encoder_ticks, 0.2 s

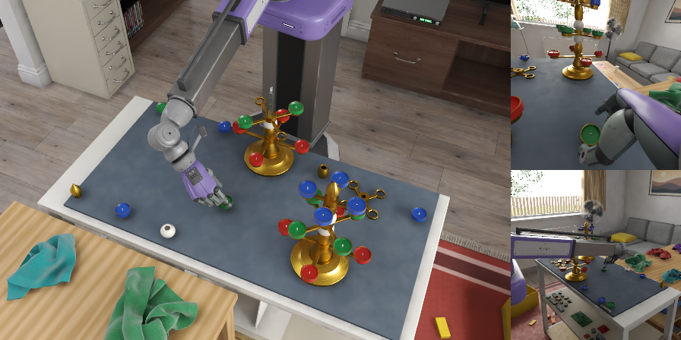R joints -8 77 270 47 -75 -48, 743 245 63, -41 29 -87, 58 81 0, 36, tips 15 10 122, 15 85 123, 6 36 86, -8 31 78, -18 32 70. Torso joints 686. Base. Camera 1427 774 1163, -56 -35 -76, -53 85 0
1960,2929,270,2583,1199,1497,36,15,10,122,15,85,123,6,36,86,-8,31,78,-18,32,70,686,0,0,2048

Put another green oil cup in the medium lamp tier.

1960,2916,273,2586,1208,1487,28,15,16,122,15,77,123,6,36,86,-8,31,77,-18,33,70,686,0,0,2048
